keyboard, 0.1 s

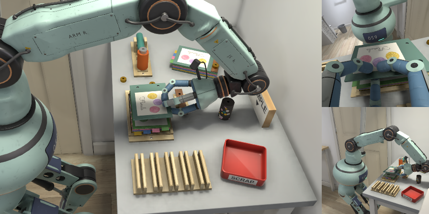R 57 693 685, -93 34 -14, 13 66 74, 6, tips 0 -13 132, 13 4 133, -6 3 145. Base. Camera 1558, 5 72 70, 100 -7 0

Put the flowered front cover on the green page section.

> a1 f2 w1 z2
